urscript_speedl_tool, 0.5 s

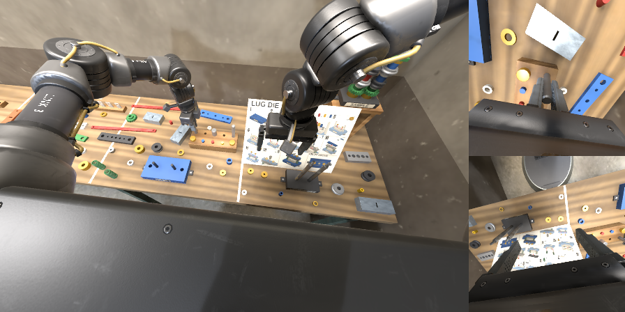R 134 402 246, 0 100 0, -99 0 12, 110. L -195 612 497, 0 100 0, 13 0 99, 15. Base. Camera 700, 0 88 48, 100 0 0

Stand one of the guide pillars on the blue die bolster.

speedl(in_tool([0.000, 0.000, 0.000, 0.00, 0.00, 0.00]), a=5) # right
rq_move(0) # right
speedl(in_tool([0.001, -0.001, -0.072, 0.00, 0.00, 0.00]), a=5) # left
rq_move(255) # left
set_base([0.000, 0.000, 0.000])
